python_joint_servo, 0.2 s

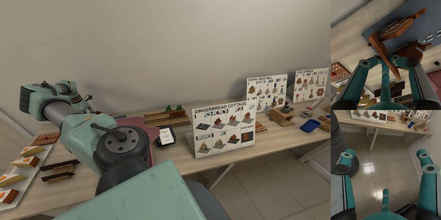R joints 74 130 -46 127 -56 79 -148, 233 -398 1253, 59 48 -65, 63 -78 0, 142, tips 0 -82 147, 71 41 147, -71 41 147. L joints 82 126 -117 48 -84 82 -119, -147 795 917, 4 0 -100, 98 -18 4, 2, tips 0 14 146, 4 -4 145, -6 -4 144. Torso joints 402. Base. Head 62 40. Camera 59 76 1446, 36 68 -64, 88 -47 0
right.servo_j([1.295, 2.274, -0.798, 2.212, -0.984, 1.379, -2.578])
right.gripper.move(0.142)
right.move_thumb(0.000, -0.082, 0.147)
right.move_index(0.071, 0.041, 0.147)
right.move_middle(-0.071, 0.041, 0.147)
left.servo_j([1.435, 2.202, -2.042, 0.834, -1.465, 1.428, -2.084])
left.gripper.move(0.002)
left.move_thumb(0.000, 0.014, 0.146)
left.move_index(0.004, -0.004, 0.145)
left.move_middle(-0.006, -0.004, 0.144)
torso.move(0.402)
base.move(0.000, 0.000, 0.000)
head.move(1.083, 0.700)

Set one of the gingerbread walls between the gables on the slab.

left.servo_j([1.444, 2.199, -2.050, 0.829, -1.466, 1.425, -2.084])
left.gripper.move(0.015)
left.move_thumb(0.000, -0.007, 0.134)
left.move_index(-0.018, 0.012, 0.126)
left.move_middle(0.016, 0.009, 0.127)
